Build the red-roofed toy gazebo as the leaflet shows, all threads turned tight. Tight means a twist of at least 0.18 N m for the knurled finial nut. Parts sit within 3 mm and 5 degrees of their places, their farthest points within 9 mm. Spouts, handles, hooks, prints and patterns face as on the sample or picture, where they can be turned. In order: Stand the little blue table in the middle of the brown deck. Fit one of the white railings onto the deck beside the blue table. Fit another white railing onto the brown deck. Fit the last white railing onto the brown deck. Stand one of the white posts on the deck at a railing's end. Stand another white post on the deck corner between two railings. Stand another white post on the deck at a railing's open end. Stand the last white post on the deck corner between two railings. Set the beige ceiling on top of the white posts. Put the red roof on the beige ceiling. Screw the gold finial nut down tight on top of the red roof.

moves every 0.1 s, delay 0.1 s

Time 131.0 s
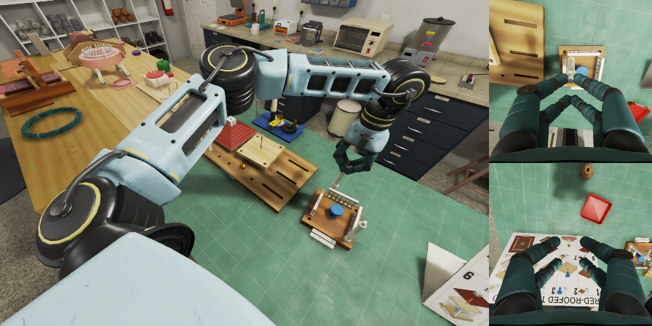C548 R619565225500600500416500555026t519478631i519521631m481522631r481479631e600537155 L567591330499600500582501442004t519510630i519490630m481496630r481506630e488534329

L555508471
L544517476
L526528485
L510532494
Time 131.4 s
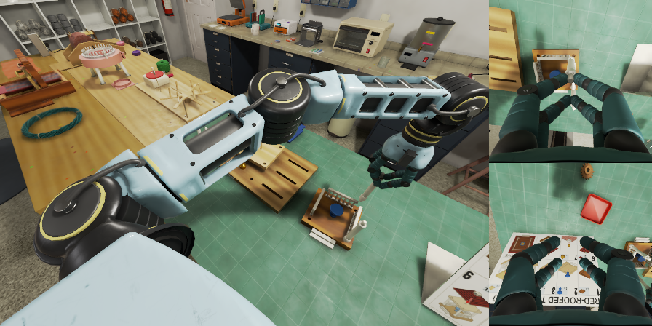C548 R619565225500600500416500555026t519478631i519521631m481522631r481479631e600537156 L585595321499600499582501442004t519510630i519490630m481496630r481506630e507539315

L502529500
L498520501
L498511500
hold
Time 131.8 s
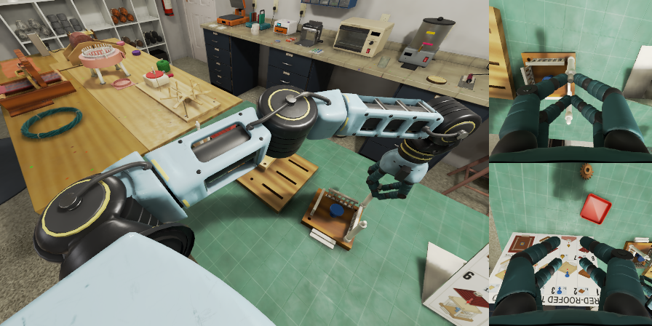C548 R619565225500600500416500555026t519478631i519521631m481522631r481479631e600537155 L587604320500600500582500442004t519510630i519490630m481496630r481506630e511544312

hold
hold
hold
hold
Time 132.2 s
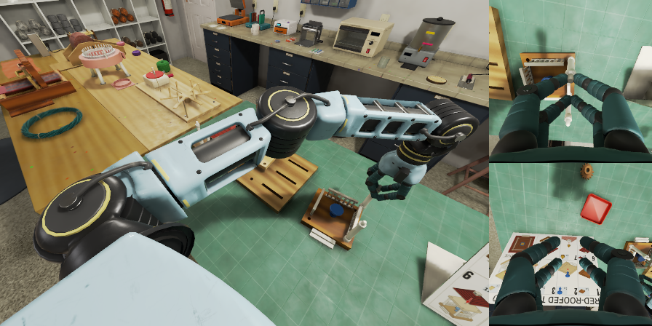C548 R619565225500600500416500555026t519478631i519521631m481522631r481479631e600537156 L587604320500600500582500442004t519510630i519490630m481496630r481506630e510544312

hold
L497499500
L496499501
hold
hold
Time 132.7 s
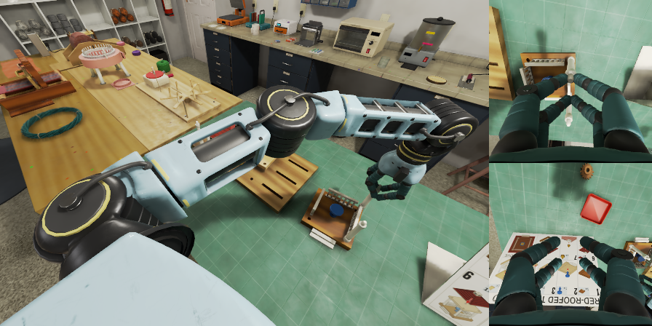C548 R619565225500600500416500555026t519478631i519521631m481522631r481479631e600537156 L587604320500600500582500442004t519510630i519490630m481496630r481506630e510544313

hold
hold
L496503497
L493506496501500501500
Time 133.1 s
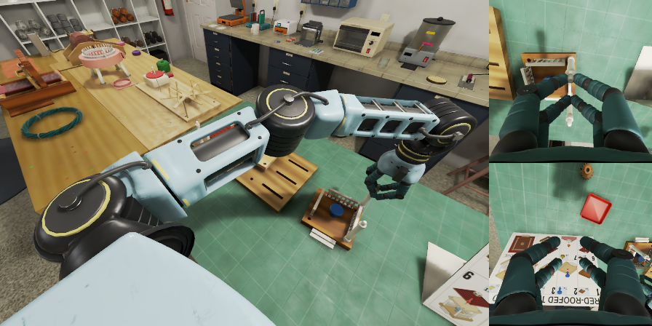C548 R619565225500600500416500555026t519478631i519521631m481522631r481479631e600537156 L586604321500600500582500442004t519510630i519490630m481496630r481506630e510544313

L493508497
L495507499500500501500
hold
L498502500
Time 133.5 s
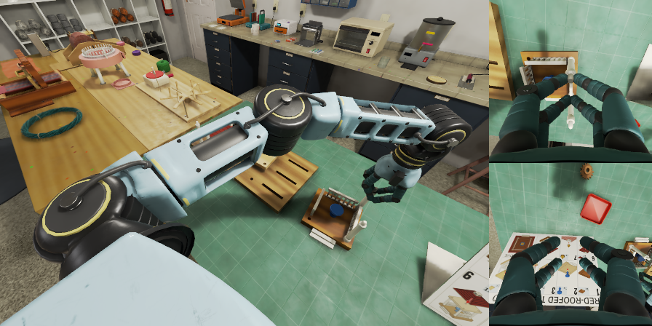C548 R619565225500600500416500555026t519478631i519521631m481522631r481479631e600537156 L585607320499600501582501442004t519510630i519490630m481496630r481506630e509545314

hold
hold
L498503500
L498505500
L498507500
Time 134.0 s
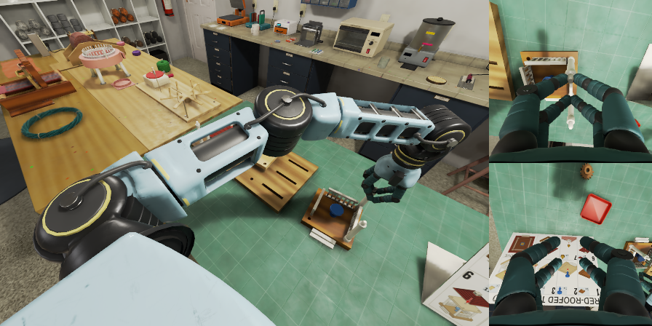C548 R619565225500600500416500555026t519478631i519521631m481522631r481479631e600537156 L585607320499600501581501442004t519510630i519490630m481496630r481506630e509545314

L498508500
L498509500499500501500
L498510500
L499511501
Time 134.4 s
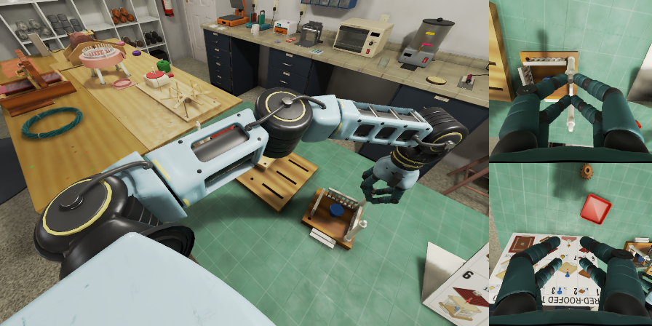C548 R619565225500600500416500555026t519478631i519521631m481522631r481479631e600537156 L585609320499600501581501442004t519510630i519490630m481496630r481506630e510546314

L499512501
L499512501498500501500
L498512500
L498514500
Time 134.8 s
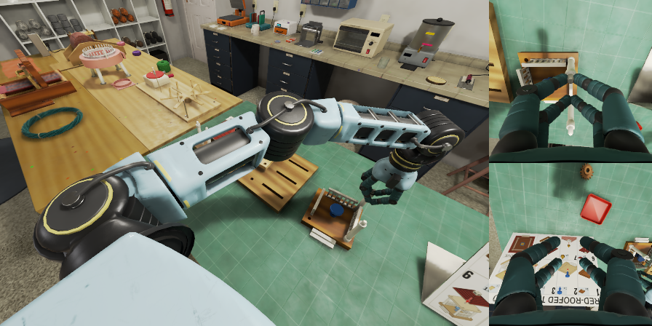C548 R619565225500600500416500555026t519478631i519521631m481522631r481479631e600537156 L586610321499600500582501442004t519510629i519490630m481496630r481506630e510547314

L498516500
L498516501
L498516501498500502500
hold
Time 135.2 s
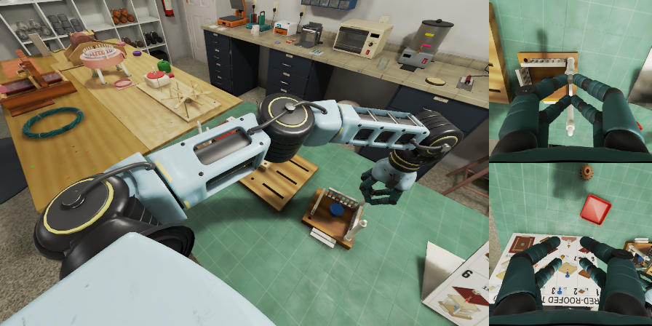C548 R620565225500600500416500555026t519478631i519521631m481522631r481479631e601537157 L586611321499600501582501442002t519509628i519491628m481496630r481506630e512548314

L498516501
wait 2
L498511501498500502500
L497506500
L497503500499500501500
L497500500t500493498i500513495m500513493r500487493
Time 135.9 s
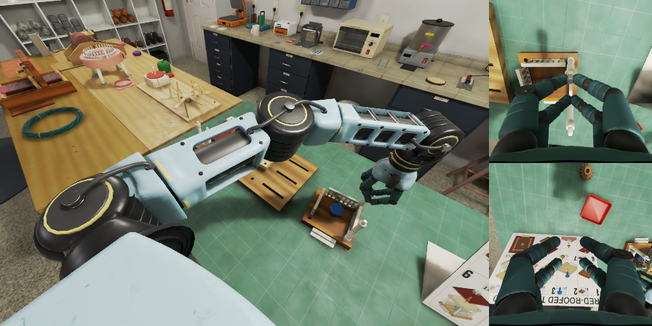C548 R620565225500600500416500555026t519478631i519521631m481522631r481479631e601537157 L586610321499600501582501442004t519510629i519490629m481496630r481506630e511547314

L497499499t500497499i500505498m500505498r500495498
Lt500501500i500499500m500499500r500501500
L497500499500500500500t500503500i500497500m500497500r500503500
Lt500505500i500495500m500495500r500505500
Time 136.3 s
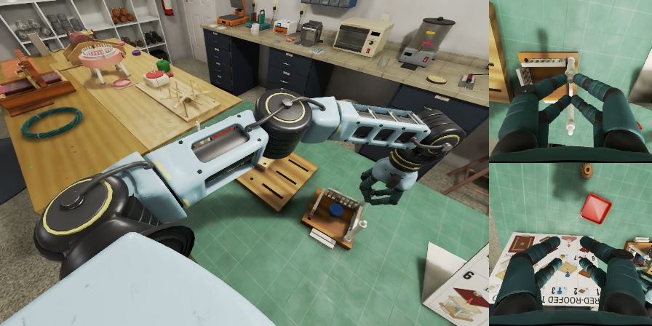C548 R619565225500600500416500555026t519478631i519521631m481522631r481479631e600537156 L585610320499600500582501442007t519511629i519488630m481494631r481508631e509546314

Lt500510501i500490500m500486500r500512500
Lt500510501i500490501
Lt500505501i500495501
L498498499m500495500
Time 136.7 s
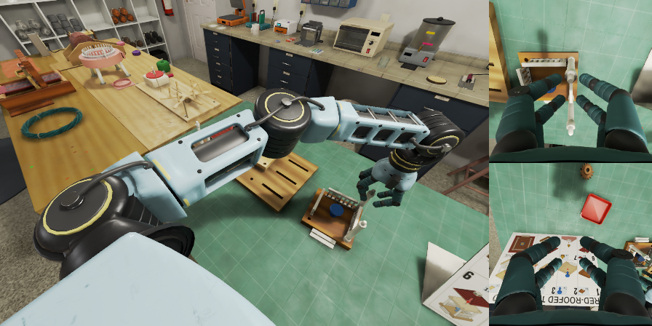C548 R619565225500600500416500555026t519478631i519521631m481522631r481479631e600537156 L585610320499600501582501442025t519521630i519479630m481483631r481518631e509546314

L498490499r500502500
L496480500
L488470505m500499500
L478468512
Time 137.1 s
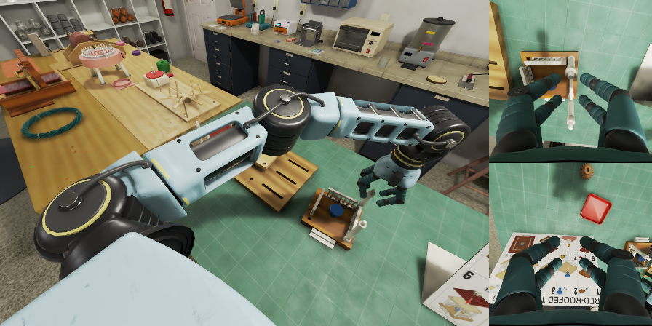C548 R619565225500600500416500555026t519478631i519521631m481522631r481479631e600537156 L585606320499600501582501442026t519521630i519479631m481480631r481520631e509545314

L463475520e467478529
L451487528
L443496531
L440499533
